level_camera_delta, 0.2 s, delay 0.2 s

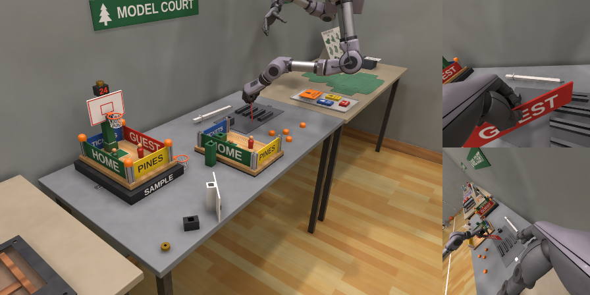R 318 344 2059, 33 48 -81, -90 43 -11, 96, tips 15 -12 123, 26 105 124, 5 106 125, -16 106 122, -40 102 103. L 154 614 1575, 6 94 33, 100 -4 -6, 0, tips 15 -42 122, 21 -55 124, 5 -55 124, -12 -43 56, -28 -39 51. Base. Camera 753, 0 49 87, 100 -1 0

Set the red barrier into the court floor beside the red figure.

R500500500t500500500i500500500r500500500 L494483424500464498500t503482492i499512495m500508496r500500500l500500500 B500500500
